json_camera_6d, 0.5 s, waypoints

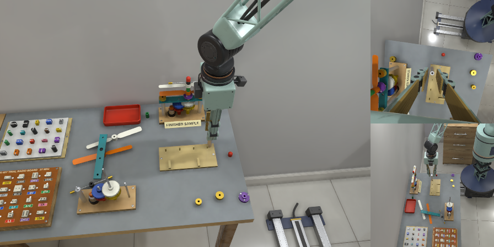R 86 21 988, 0 63 77, 9 77 -63, 29. Base. Camera 879, 1 -63 -78
{"arm": {"position": [0.086, 0.021, 0.988], "rotation": [0.996, -0.071, 0.061, 0.094, 0.771, -0.630], "gripper": 0.029}, "base": [0.000, 0.000, 0.000]}

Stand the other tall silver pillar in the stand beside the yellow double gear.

{"arm": {"position": [0.085, 0.034, 1.004], "rotation": [0.996, -0.070, 0.062, 0.093, 0.772, -0.628], "gripper": 0.029}, "base": [0.000, 0.000, 0.000]}
